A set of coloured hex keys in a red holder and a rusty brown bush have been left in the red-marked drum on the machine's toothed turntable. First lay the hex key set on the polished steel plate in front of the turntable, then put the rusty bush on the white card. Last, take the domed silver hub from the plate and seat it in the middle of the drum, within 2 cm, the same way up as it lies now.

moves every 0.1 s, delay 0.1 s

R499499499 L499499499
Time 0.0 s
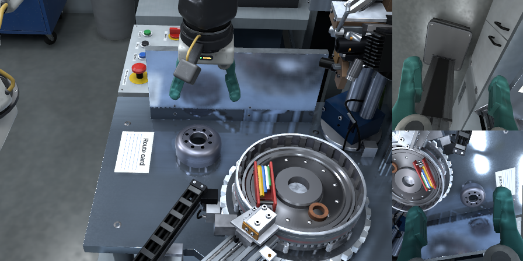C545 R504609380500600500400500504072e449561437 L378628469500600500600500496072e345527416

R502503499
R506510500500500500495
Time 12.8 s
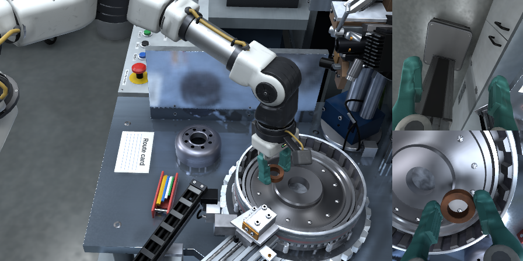C545 R536663389510599489421501439035e465592429 L378628469500600500600500496072e345527416

R453500526
R453501526
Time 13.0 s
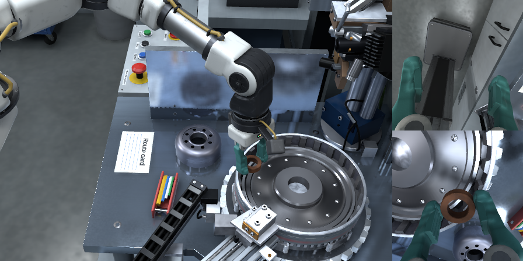C545 R526663394510599489421501439035e457591436 L378628469500600500600500496072e345527416

R453504526
R454507525e458498517
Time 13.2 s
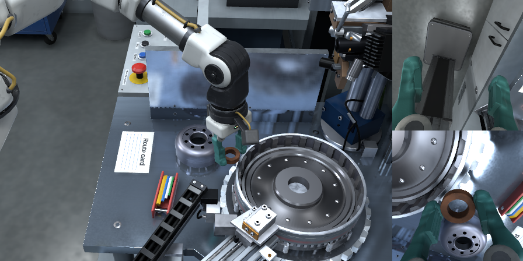C545 R516663400510599489421501439035e448589442 L378628469500600500600500496072e345527416

R454512525e456502514
R455516524
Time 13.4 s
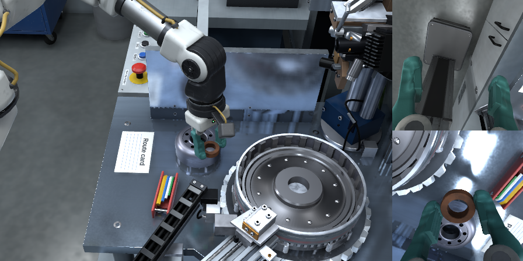C545 R507665405510599489421501439035e439588446 L378628469500600500600500496072e345527416

R456519524
R457519524
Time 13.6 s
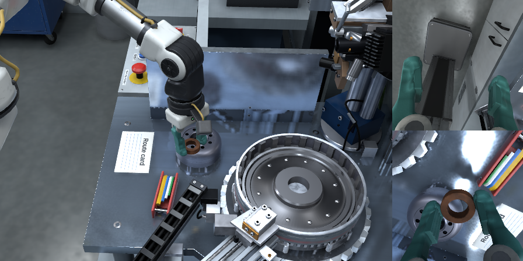C545 R497670411509599488421500439035e429588448 L378628469500600500600500496072e345527416

R458520524
R458521523
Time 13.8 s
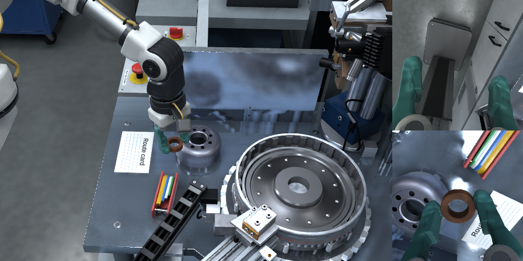C545 R488674416509599488421500439035e421588449 L378628469500600500600500496072e345527416

R458521523
R460521522
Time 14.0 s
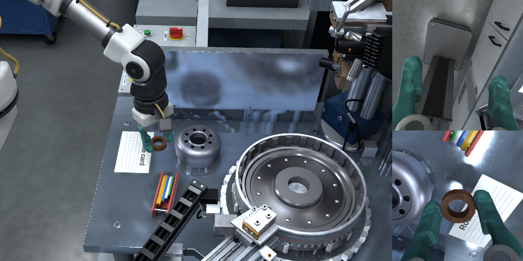C545 R482678420509599488421500439035e413588449 L378628469500600500600500496072e345527416

R468523518e476504496
R477523512e486511496
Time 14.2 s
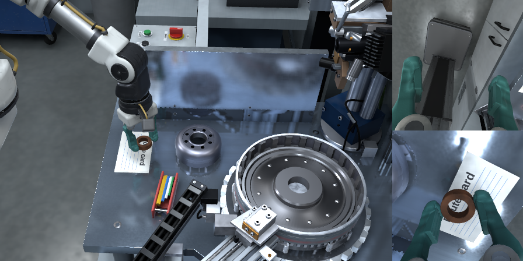C545 R471684426509599488421500439035e406587449 L378628469500600500600500496072e345527416

R488518506
R496513501501500500520
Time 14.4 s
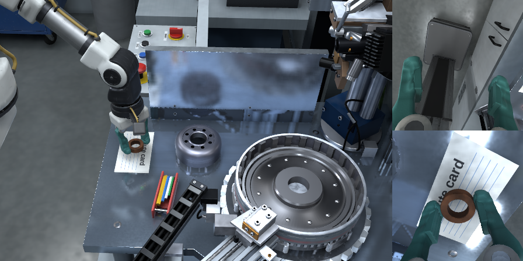C545 R468688428509599488421500439035e402590448 L377628469500600500600500496072e345527416

R499507499
hold
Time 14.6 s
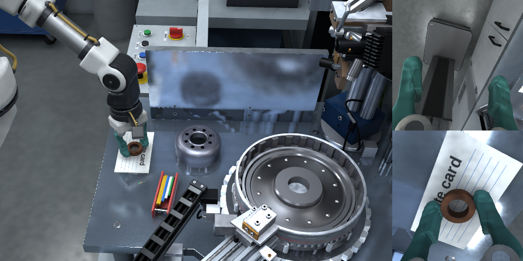C545 R467691429509599489421500439035e402591448 L377628469500600500600500496072e345527416

hold
hold
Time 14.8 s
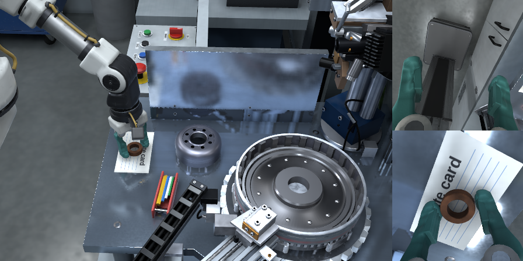C545 R467692429509599489421500439047e402591448 L377628469500600500600500496072e345527416

hold
hold
hold
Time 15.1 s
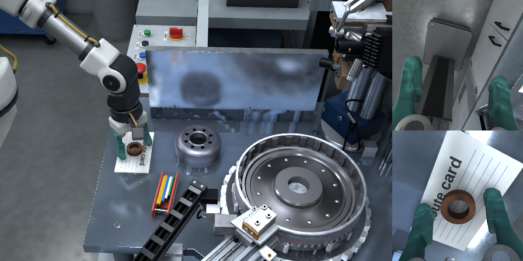C545 R467692429509599489421500439055e402592448 L378628469500600500600500496072e345527416

hold
R499491500
R502482500501500501500
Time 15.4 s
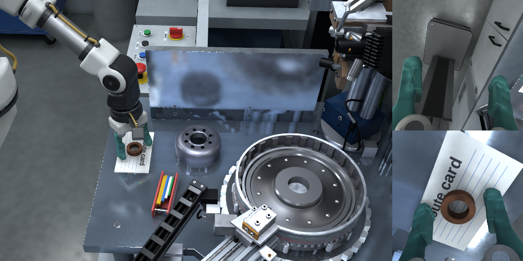C545 R467691429509599489421500439055e402592448 L378628469500600500600500496072e345527416

R512475497502500502500
R524472493503500503500
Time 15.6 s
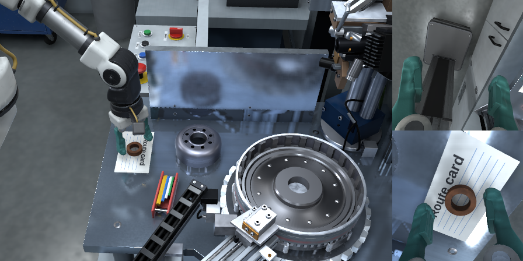C545 R468687429508599490421500439055e402589448 L377628469500600500600500496072e345527416

R536472491504500503500
R544476489505500504500
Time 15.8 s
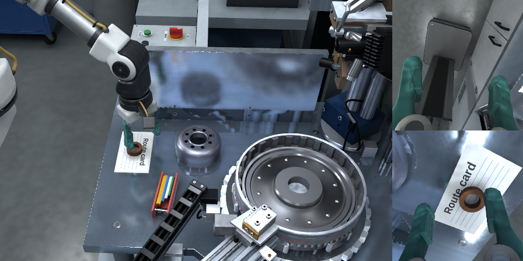C545 R474680427506600493421500439055e406586449 L377628469500600500600500496072e345527416

R546486488505500504500e546505501
R543494489504500503500
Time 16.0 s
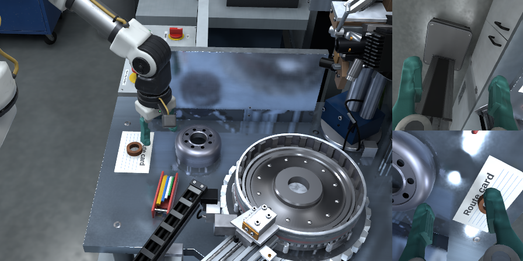C545 R484676425503600496421500439055e416585450 L378628469500600500600500496072e345527416

R532501492503500502500
R519504495
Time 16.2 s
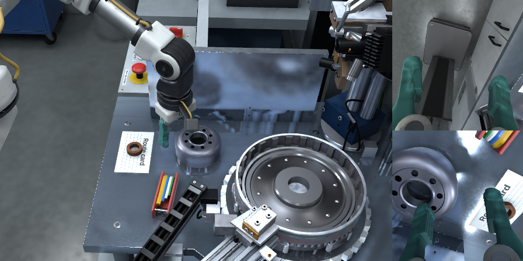C545 R493676423500600499421499439055e426587449 L378628469500600500600500496072e345527416

R508503497
hold
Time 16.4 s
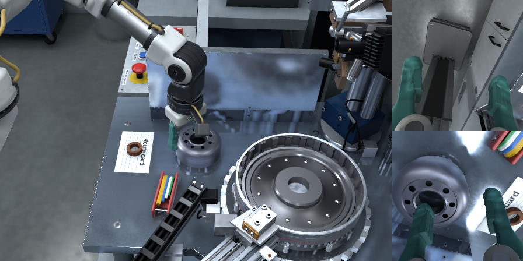C545 R497677422500600500421499439055e431589448 L378628469500600500600500496072e345527416

R499499500
hold
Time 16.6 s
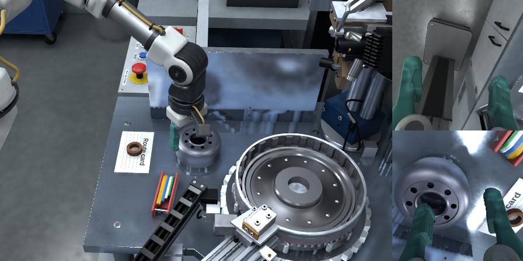C545 R497677422500600500421500439055e432589448 L378628469500600500600500496072e345527416

R499501500
R498506502
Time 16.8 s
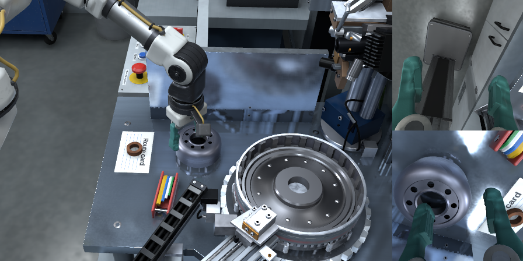C545 R497677422500600500421500439055e432589448 L377628469500600500600500496072e345527416

R497513504
R497519503
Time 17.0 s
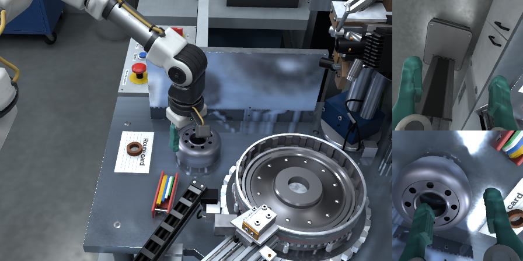C545 R497679423500600500421500439055e432590448 L378628469500600500600500496072e345527416

R497523501
R498519500
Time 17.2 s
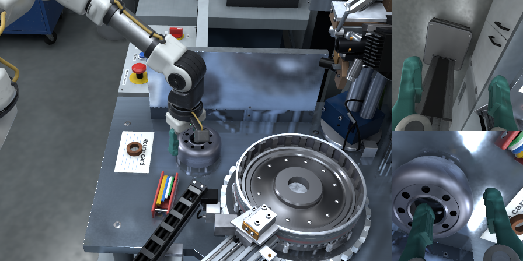C545 R496684424500600499421500439055e432592448 L378628469500600500600500496072e345527416

R499513499
R499506499
